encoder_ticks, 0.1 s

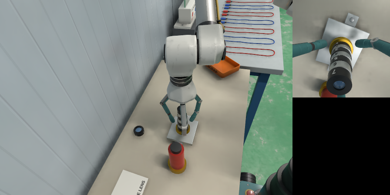R joints 114 32 -113 137 93 -70 -65, 400 -37 43, 0 0 -100, -97 23 0, 59, tips 0 -36 199, 31 18 199, -31 18 199. Torso joints 313. Camera 308 371 614, 32 -63 -71, -94 -31 -15
3343,2411,765,3608,3109,1252,1306,59,0,-36,199,31,18,199,-31,18,199,313

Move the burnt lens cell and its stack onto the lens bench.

3340,2411,760,3610,3100,1255,1311,59,0,-36,199,32,18,200,-31,18,199,313
